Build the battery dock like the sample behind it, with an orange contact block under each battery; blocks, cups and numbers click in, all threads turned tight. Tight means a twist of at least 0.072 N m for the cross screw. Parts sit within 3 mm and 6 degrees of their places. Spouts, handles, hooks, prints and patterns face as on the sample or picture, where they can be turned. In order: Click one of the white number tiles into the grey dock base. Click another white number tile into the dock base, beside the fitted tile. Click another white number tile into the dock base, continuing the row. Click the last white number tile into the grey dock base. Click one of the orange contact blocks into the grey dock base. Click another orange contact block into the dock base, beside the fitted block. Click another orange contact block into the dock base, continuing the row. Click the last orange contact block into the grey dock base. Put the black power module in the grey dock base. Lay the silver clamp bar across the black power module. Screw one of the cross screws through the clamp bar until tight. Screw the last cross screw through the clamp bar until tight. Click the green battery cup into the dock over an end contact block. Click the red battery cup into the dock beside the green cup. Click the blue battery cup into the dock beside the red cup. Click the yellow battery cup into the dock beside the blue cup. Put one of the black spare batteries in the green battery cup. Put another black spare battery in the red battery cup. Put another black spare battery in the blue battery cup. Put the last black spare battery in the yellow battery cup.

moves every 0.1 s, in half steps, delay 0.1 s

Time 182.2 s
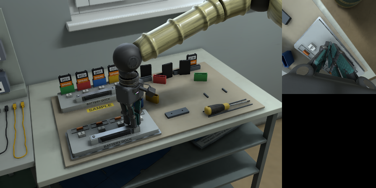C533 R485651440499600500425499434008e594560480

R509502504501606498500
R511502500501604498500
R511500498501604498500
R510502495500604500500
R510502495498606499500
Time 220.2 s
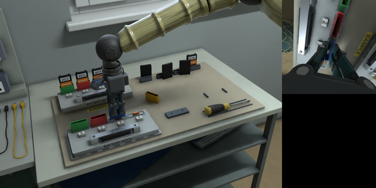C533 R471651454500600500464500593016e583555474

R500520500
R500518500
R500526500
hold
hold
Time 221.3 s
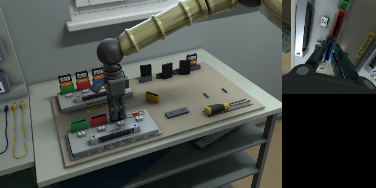C533 R471652455500600500464500593025e583556474

R500482500
R503466503500502500500
R516450519500516500500
R536446540500534500510
R557464563500546500500
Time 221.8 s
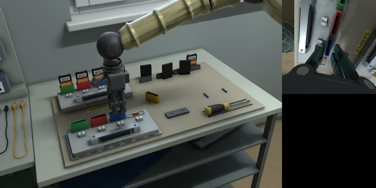C533 R473644457499600500472499596025e589550475

R572490579500550500500
R577506588500552500500
R576510587500552500500
R571514581500550500500
R564520572499550497500
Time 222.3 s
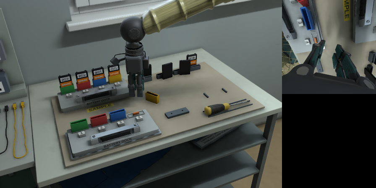C533 R493643479499600500519500598035e609548481

R550528558499552497500
R535532542500550500500
R519528522502536501500
R507522509503520499500
R502514501501508498500
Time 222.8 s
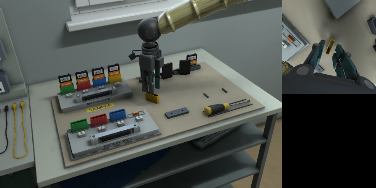C533 R503650491499600500557500582035e615549482

hold
hold
hold
hold
hold
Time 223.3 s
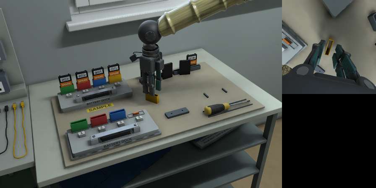C533 R503651491500600500558500581035e615549482

hold
R498500499
hold
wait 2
R499506497500502500494
R499516497
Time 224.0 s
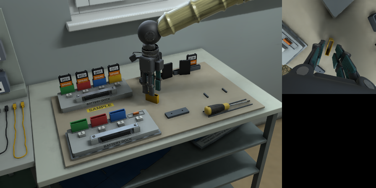C533 R503652491500600500559500581030e614550482

R500524500
R500528500
R500524500
R500514500
R500506500
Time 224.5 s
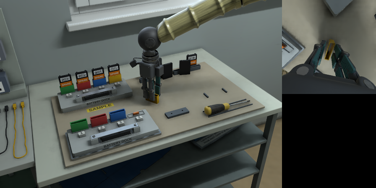C533 R503658491500600500559500581029e613552483

hold
hold
R501498498500500500472
hold
hold
R498500499
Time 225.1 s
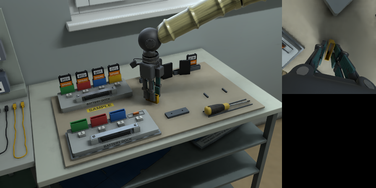C533 R503658491500600500559500581016e613552483

hold
hold
R500500500
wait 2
R499484497500492500500
R495468490500482500500
R484454468500466500500
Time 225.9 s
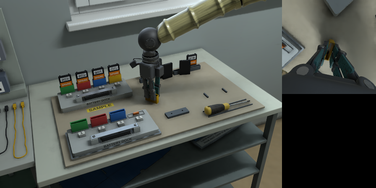C533 R503656490500600500555500583016e614551483

R472450446500452500500
R461456429500444500500
R456462421500442500500
R458472419500442500500
R461480423500442500500
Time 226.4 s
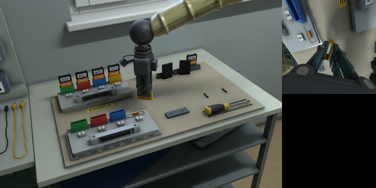C533 R494644474500600500511500599016e607548480

R467496436500442500500
R472508451500446500500
R486518471498460499500
R494518489500478500500
R499512497500490500500
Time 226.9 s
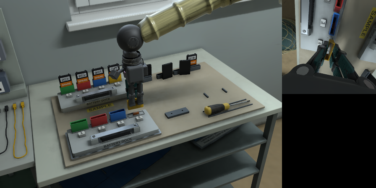C533 R487645461500600500466500594016e600551479

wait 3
R500500500
hold
R500500500
R502500501
hold
